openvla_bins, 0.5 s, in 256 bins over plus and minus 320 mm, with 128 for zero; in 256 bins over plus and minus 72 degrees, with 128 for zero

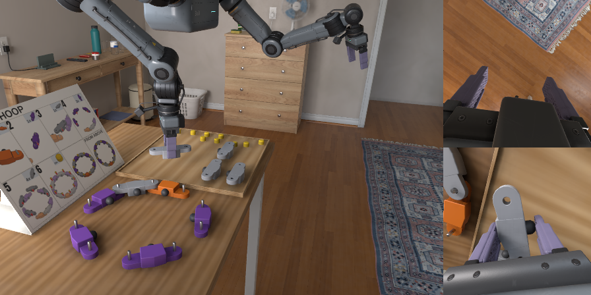R -164 8 1171, -2 91 41, -27 -40 88, 56. L 584 -367 1575, 29 80 53, 18 50 -85, 94. Base. Camera 561, 2 -92 -40

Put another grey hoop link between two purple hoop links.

100 144 90 126 193 156 125 128 128 128 128 128 128 255 128 128 128
